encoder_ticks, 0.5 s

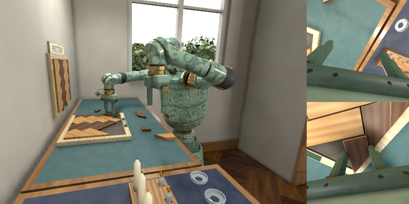R joints 96 21 -83 87 -136 114 -8, 554 -77 49, 0 0 -100, 58 -82 0, 48. L joints 120 73 -86 94 152 -142 78, 481 456 214, -1 0 -100, 0 100 0, 110. Torso joints 211. Base. Camera 774 1027 378, -43 -87 -23, -90 43 3
3135,2286,1098,3033,505,3340,1962,48,3416,2876,1073,3116,3776,432,2936,110,211,0,0,2048

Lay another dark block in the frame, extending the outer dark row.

3127,2286,1097,3033,501,3331,1966,39,3416,2875,1073,3115,3776,432,2935,110,211,0,0,2048
